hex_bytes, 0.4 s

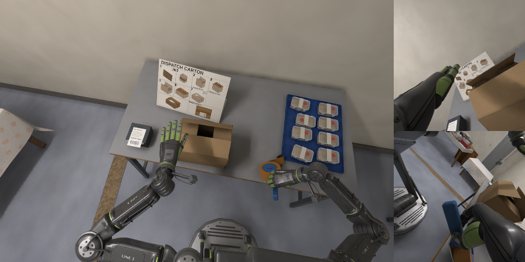R 377 1041 208, 1 100 2, -100 1 -2, 17, tips 18 33 124, 20 65 126, 5 64 124, -13 56 119, -28 59 109. L -88 855 336, 5 87 49, -7 49 -87, 29, tips 55 -104 74, 27 -143 97, 4 -153 102, -18 -145 98, -40 -123 85. Base. Camera 1977, 0 90 43, 100 0 0

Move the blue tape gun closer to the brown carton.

8687FDA928008027F4FD37EF7EC80A8008008008037F17FF7FD8288018008008007FC8057FB800800800B27800800800800800800800800800800800800800800800800800800
